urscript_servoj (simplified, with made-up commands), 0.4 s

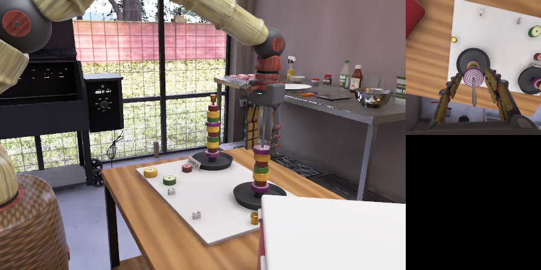R joints 11 35 11 71 0 62 -23, 728 -130 185, -1 1 -100, -20 98 1, 63. Torso joints 304. Camera 117 -834 487, 49 82 -29, 86 -51 1
servoj([0.1878, 0.6190, 0.1979, 1.2452, 0.0059, 1.0839, -0.3951])
rq_move(133)
set_torso([0.304])

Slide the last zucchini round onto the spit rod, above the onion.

servoj([0.2047, 0.4563, 0.2584, 1.4302, 0.0060, 1.0016, -0.4032])
rq_move(132)
